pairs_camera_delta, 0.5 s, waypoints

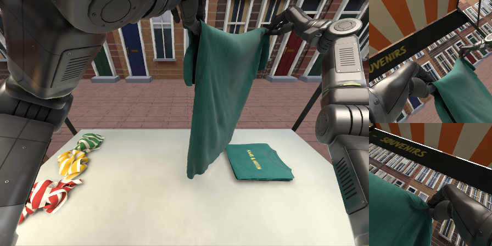R 349 -388 514, -43 -16 89, -17 -95 -26, 0, tips 15 38 125, 21 50 126, 4 47 126, -12 47 122, -28 49 110. L 27 -209 258, 31 3 95, -22 97 4, 0, tips 15 -38 125, 22 -51 126, 3 -50 125, -12 -47 122, -28 -49 109. Base. Head 0 35. Camera 1490, 0 -82 -58

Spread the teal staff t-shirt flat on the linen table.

R: position x=+0 y=-1 z=+2 rotation rx=+0.1 ry=+0.3 rz=+0.1 grip=+1 thumb thumb_x=+4 thumb_y=+33 thumb_z=-16 index index_x=-2 index_y=-20 index_z=-9 middle middle_x=+0 middle_y=-9 middle_z=-6 ring ring_x=+0 ring_y=+1 ring_z=+0 little little_x=+0 little_y=+0 little_z=+0 | L: position x=+2 y=+0 z=-1 rotation rx=+0.0 ry=+0.2 rz=-0.1 thumb thumb_x=+4 thumb_y=-33 thumb_z=-16 index index_x=-3 index_y=+20 index_z=-9 middle middle_x=+1 middle_y=+8 middle_z=-5 ring ring_x=+0 ring_y=-1 ring_z=+0 little little_x=+0 little_y=+0 little_z=+0 | base forward=+0 left=+0 turn_left=+0.0
